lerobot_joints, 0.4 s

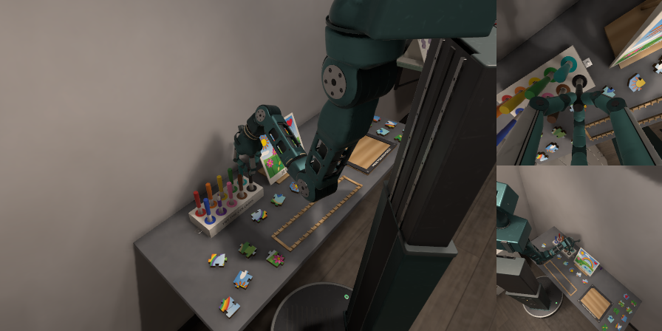R joints 56 8 108 28 -86 138, 339 -285 139, 1 0 -100, -99 15 -1, 10, tips 0 -14 152, 10 6 152, -13 7 152. Torso joints 786. Base. Camera 204 564 873, 12 -76 -64, -99 -11 -7
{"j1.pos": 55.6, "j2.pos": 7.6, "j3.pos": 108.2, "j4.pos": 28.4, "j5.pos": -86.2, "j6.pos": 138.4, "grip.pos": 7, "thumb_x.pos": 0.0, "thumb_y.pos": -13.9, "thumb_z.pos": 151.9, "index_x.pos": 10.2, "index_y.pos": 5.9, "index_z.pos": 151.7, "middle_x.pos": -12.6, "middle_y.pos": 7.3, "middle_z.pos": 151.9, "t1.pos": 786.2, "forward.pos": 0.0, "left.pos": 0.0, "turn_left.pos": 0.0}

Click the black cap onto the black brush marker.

{"j1.pos": 57.2, "j2.pos": 8.2, "j3.pos": 105.3, "j4.pos": 31.0, "j5.pos": -85.5, "j6.pos": 137.3, "grip.pos": 9, "thumb_x.pos": 0.0, "thumb_y.pos": 8.0, "thumb_z.pos": 138.5, "index_x.pos": -16.2, "index_y.pos": -9.0, "index_z.pos": 131.3, "middle_x.pos": 14.9, "middle_y.pos": -9.2, "middle_z.pos": 131.5, "t1.pos": 786.2, "forward.pos": 0.3, "left.pos": 0.0, "turn_left.pos": 0.0}
